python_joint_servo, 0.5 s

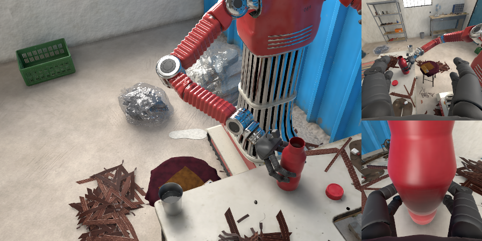R joints 43 62 -50 101 -118 16 -85, 657 -293 835, 81 46 -37, 50 -87 0, 48, tips 18 -32 144, 18 32 146, -18 38 146, -18 -36 146. L joints 69 26 -20 104 -70 85 -119, 476 45 1179, -8 -95 -31, -99 12 -11, 126, tips 18 74 147, 18 -74 147, -18 -74 147, -18 74 147. Torso joints 342. Camera 1238 -830 1816, -68 19 -71, 33 94 -6
right.servo_j([0.747, 1.090, -0.877, 1.759, -2.067, 0.277, -1.488])
right.gripper.move(0.048)
right.move_thumb(0.018, -0.032, 0.144)
right.move_index(0.018, 0.032, 0.146)
right.move_middle(-0.018, 0.038, 0.146)
right.move_ring(-0.018, -0.036, 0.146)
left.servo_j([1.209, 0.454, -0.342, 1.819, -1.226, 1.486, -2.082])
left.gripper.move(0.126)
left.move_thumb(0.018, 0.074, 0.147)
left.move_index(0.018, -0.074, 0.147)
left.move_middle(-0.018, -0.074, 0.147)
left.move_ring(-0.018, 0.074, 0.147)
torso.move(0.342)

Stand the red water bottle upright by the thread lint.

right.servo_j([0.746, 1.094, -0.879, 1.760, -2.062, 0.275, -1.490])
right.gripper.move(0.052)
right.move_thumb(0.018, -0.035, 0.144)
right.move_index(0.018, 0.033, 0.146)
right.move_middle(-0.018, 0.040, 0.146)
right.move_ring(-0.018, -0.039, 0.146)
